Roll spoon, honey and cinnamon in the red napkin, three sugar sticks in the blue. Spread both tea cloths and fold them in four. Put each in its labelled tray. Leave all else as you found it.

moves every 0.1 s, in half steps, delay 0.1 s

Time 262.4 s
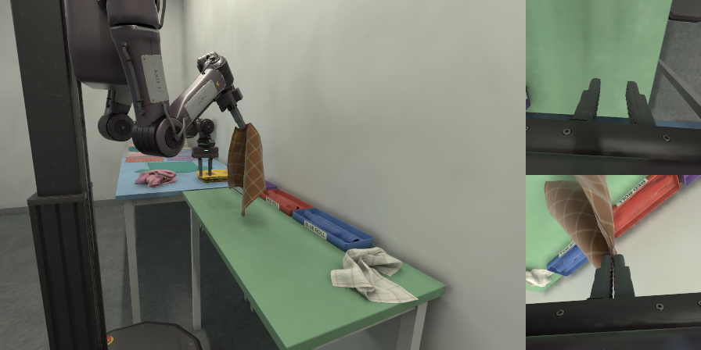C513 R482514485545586522504473596003e440516406 L436571547500600499410500457030e376516480

R494502502498496500500
hold
R500498496
hold
hold
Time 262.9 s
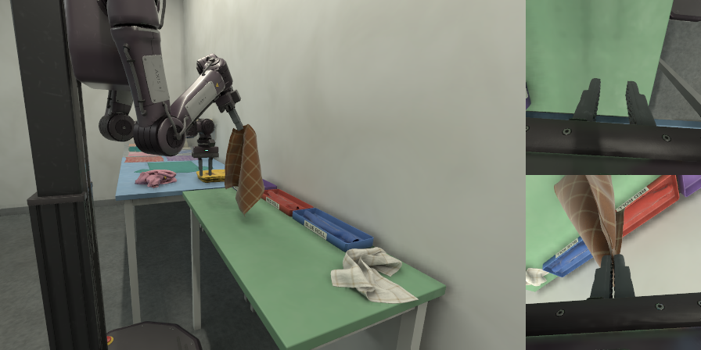C513 R481514486545587522501475597003e440516407 L436571547500600500410500457030e376516480

hold
R500498496
hold
hold
hold
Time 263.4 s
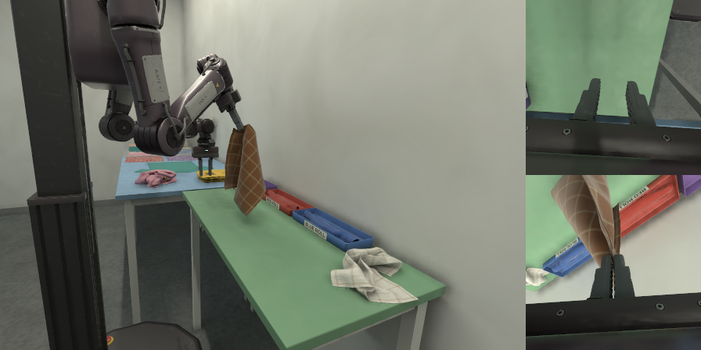C513 R481514486545587522501475597003e440516407 L436571547500600500410500457030e376516480

hold
hold
hold
hold
hold
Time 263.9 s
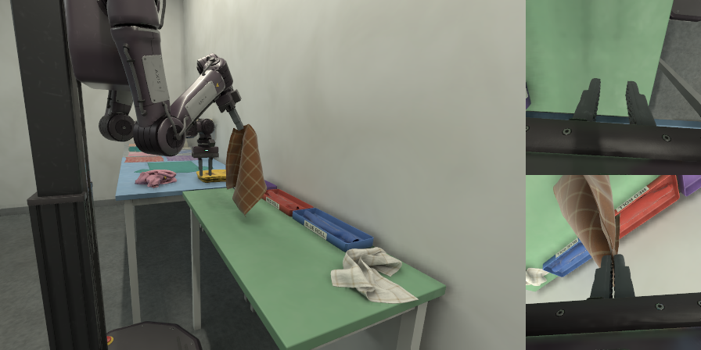C513 R481514486545587522501475597003e440516407 L436571547500600500410500457030e376516480

hold
hold
hold
hold
hold
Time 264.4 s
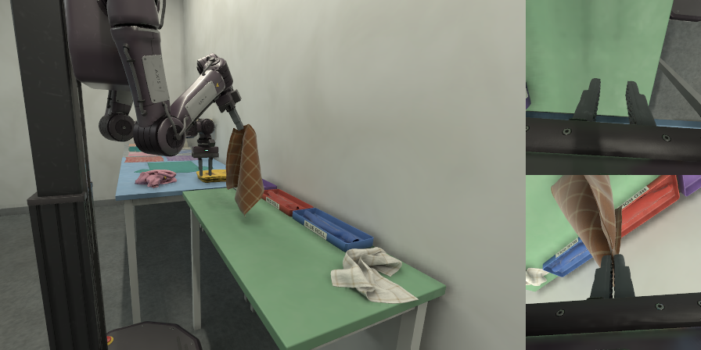C513 R481514486545587522501475597003e440516407 L436571547500600500410500457030e376516480

hold
hold
hold
hold
hold
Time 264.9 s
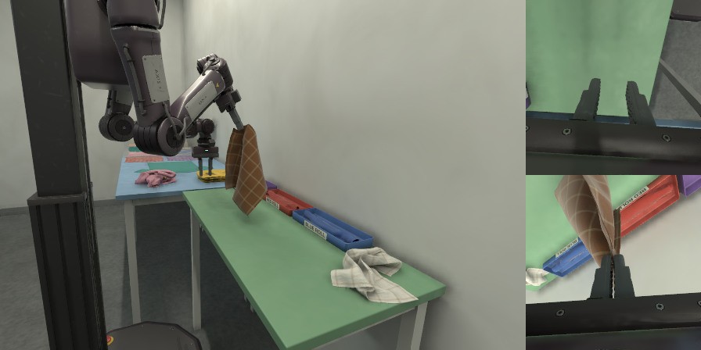C513 R481514486545587522501475597003e440516407 L436571547500600500410500457030e376516480

hold
hold
hold
hold
hold
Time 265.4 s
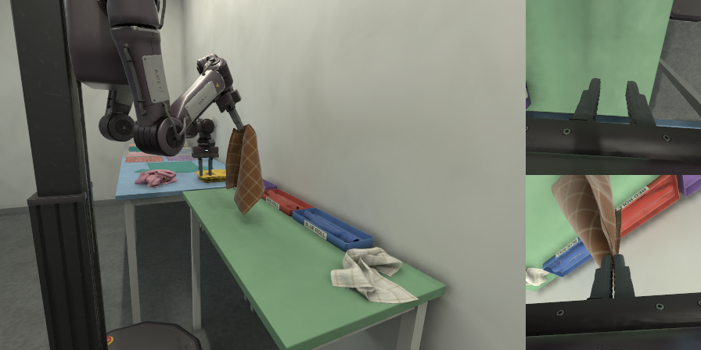C513 R481514486545587522501475597003e440516407 L436571547500600500410500457030e376516480

hold
hold
hold
hold
hold
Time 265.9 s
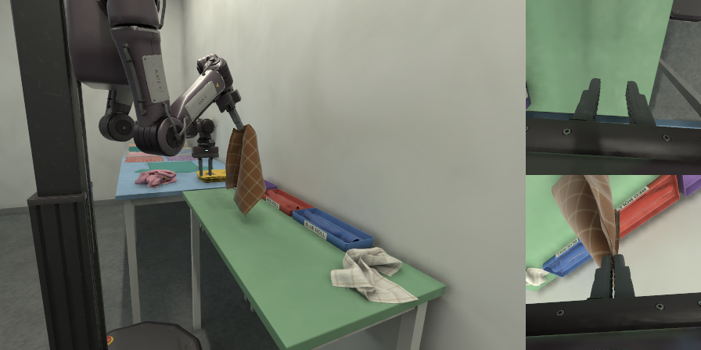C513 R481514486545587522501475597003e440516407 L436571547500600500410500457030e376516480

hold
hold
hold
hold
hold
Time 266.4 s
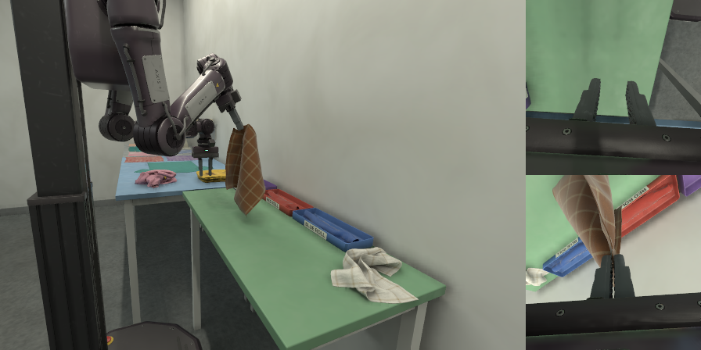C513 R481514486545587522501475597003e440516407 L436571547500600500410500457030e376516480

hold
hold
R480508488
R462518478e486506472
R460522474
R466524476
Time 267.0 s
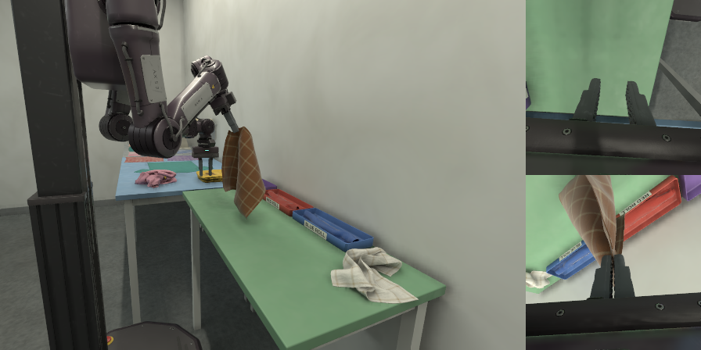C513 R475518482545587522501475597003e438517401 L436571547500600500410500457030e376516480

R476528480
R486530484
R496532486498500502500
R504534486498498504500
R508536482498498504500
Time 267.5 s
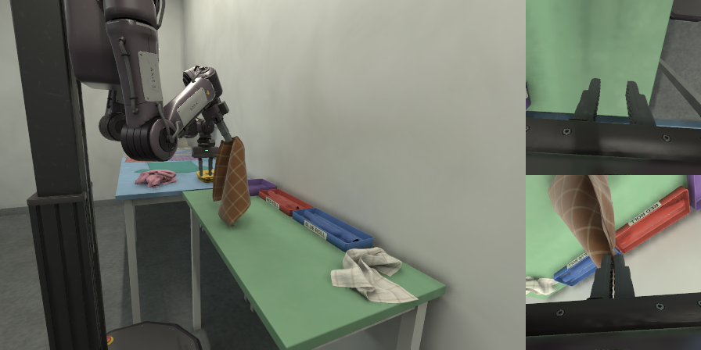C513 R472527478544587521501476597002e440518393 L436571547500600500410500457030e376516480

R512538476496498504500
R518540472496498504500
R520540472498498504500
R522542472498498506500
R524542470496498506500
